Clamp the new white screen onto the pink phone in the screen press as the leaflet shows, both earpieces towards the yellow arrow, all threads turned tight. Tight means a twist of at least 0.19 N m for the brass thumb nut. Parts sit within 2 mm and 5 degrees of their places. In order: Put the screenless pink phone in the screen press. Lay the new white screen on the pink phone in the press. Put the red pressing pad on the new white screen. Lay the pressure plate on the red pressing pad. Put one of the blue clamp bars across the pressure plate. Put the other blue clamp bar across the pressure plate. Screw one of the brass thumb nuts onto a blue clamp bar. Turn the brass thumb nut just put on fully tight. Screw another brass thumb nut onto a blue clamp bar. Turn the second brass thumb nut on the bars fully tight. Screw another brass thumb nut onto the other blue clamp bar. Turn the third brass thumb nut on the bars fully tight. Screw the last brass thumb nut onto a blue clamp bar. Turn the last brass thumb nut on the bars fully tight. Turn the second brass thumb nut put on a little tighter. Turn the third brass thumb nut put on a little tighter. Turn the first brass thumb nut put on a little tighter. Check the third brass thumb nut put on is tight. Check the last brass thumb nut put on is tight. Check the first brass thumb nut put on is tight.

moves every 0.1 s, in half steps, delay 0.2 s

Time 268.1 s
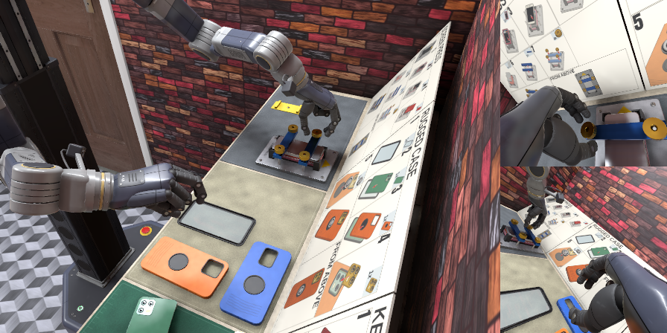C541 R466620366550585515581447525038t515520625i524573625m506573625r490540566l479539559e373622400 L537638445500600499402500480035t515478625i523428626m507428626r490460566l478461559e468604502

L497500500502402501500
L496500499502402501500
L496498499502428501500e527472436
L496498499502468501500
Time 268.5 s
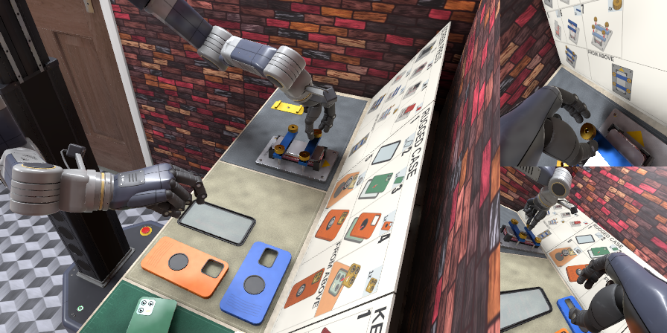C541 R466620366550585515581447525038t515520625i524573625m506573625r490540566l479539559e373623400 L537638445501600499441500419034t515478625i523429626m507428626r490460566l478461560e476600484

L496498502
hold
Lt500499500i500502500m500501500
Lt500494500i500507500m500506500
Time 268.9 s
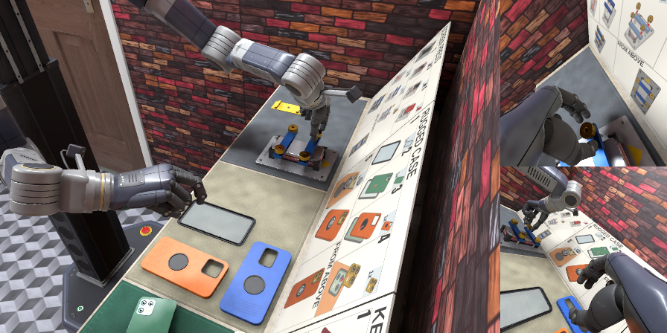C541 R466620366550585515581447525038t515520625i524573625m506573625r490540566l479539559e373623400 L536638445501600500462500407034t515478625i523429626m507428626r490460566l478461560e478598481

hold
Lt500495500i500507500m500506500
Lt500495500i500505500m500506500
Lt500495499i500503499m500502499
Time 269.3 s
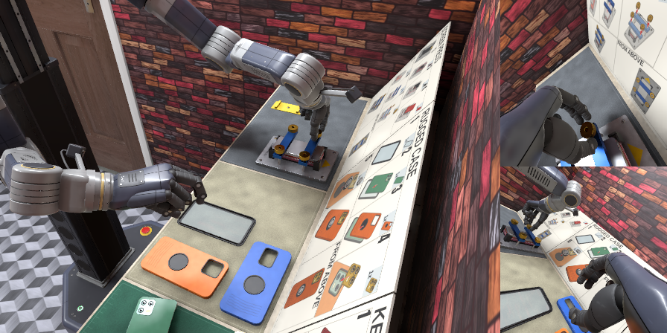C541 R466620366550585515581447525038t515520625i524573625m506573625r490540566l479539559e373623400 L536638445500600500462500408024t515473625i523435626m506434626r490460566l478461560e478598481

Lt501486496i499507497m499505497r500500498l501500498
Lt502479493i499510496m499507496r500500497
Lt501482494i499508497l501500497
L499498502500526500500t501481494i499510497m500507498r500500497l501500497
